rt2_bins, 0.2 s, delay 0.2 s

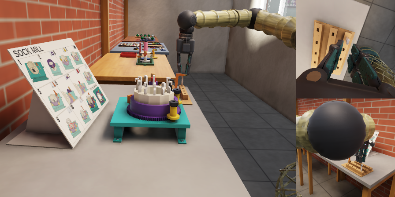R 525 -468 115, 0 0 -100, -100 -1 0, 23. Base. Camera 657 751 346, 3 -95 -30, -100 -4 3

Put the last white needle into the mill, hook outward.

0 128 128 115 128 128 128 209 128 128 128
